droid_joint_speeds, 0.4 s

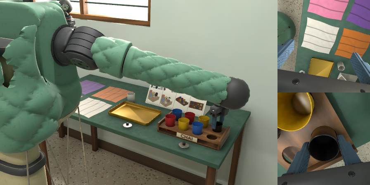R joints 45 71 -67 90 76 -71 -46, 691 -634 854, 0 0 -100, 90 -43 0, 52. L joints 89 66 -81 116 93 -97 -43, 679 359 1224, 0 0 -100, 100 -7 0, 110. Torso joints 822. Base. Camera -738 -871 1626, 82 42 -39, 46 -89 1

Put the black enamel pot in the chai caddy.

[-0.02, -0.02, -0.01, -0.04, -0.01, 0.04, -0.01, 0.57, 0.00, 0.00, 0.00, 0.00, 0.00, 0.00, 0.00, 0.00, 0.000, 0.000, 0.000, 0.000]
